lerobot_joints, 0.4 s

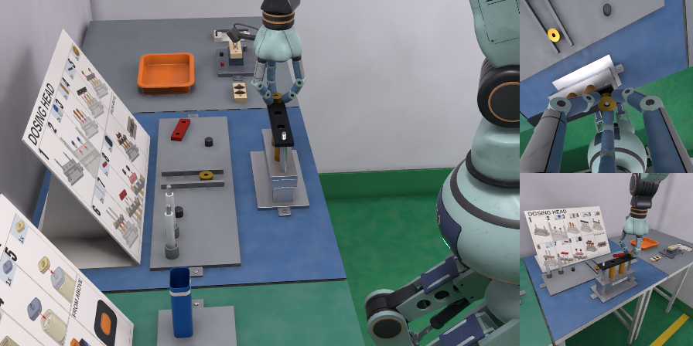R joints 20 6 112 5 51 119, 376 -135 150, 0 0 -100, -79 -62 -1, 21, tips 0 -18 146, 19 6 146, -14 12 146. Torso joints 202. Camera 457 1102 811, -3 -82 -56, -100 3 1
{"j1.pos": 20.0, "j2.pos": 6.3, "j3.pos": 112.4, "j4.pos": 4.9, "j5.pos": 51.5, "j6.pos": 119.0, "grip.pos": 15, "thumb_x.pos": 0.0, "thumb_y.pos": -17.9, "thumb_z.pos": 146.0, "index_x.pos": 18.5, "index_y.pos": 6.2, "index_z.pos": 145.6, "middle_x.pos": -13.5, "middle_y.pos": 11.6, "middle_z.pos": 145.5, "t1.pos": 201.7}

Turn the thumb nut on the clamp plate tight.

{"j1.pos": 20.1, "j2.pos": 6.2, "j3.pos": 112.4, "j4.pos": 4.9, "j5.pos": 51.6, "j6.pos": 119.3, "grip.pos": 23, "thumb_x.pos": 0.0, "thumb_y.pos": -25.0, "thumb_z.pos": 146.1, "index_x.pos": 23.9, "index_y.pos": 10.8, "index_z.pos": 146.0, "middle_x.pos": -19.8, "middle_y.pos": 13.9, "middle_z.pos": 146.0, "t1.pos": 201.7}
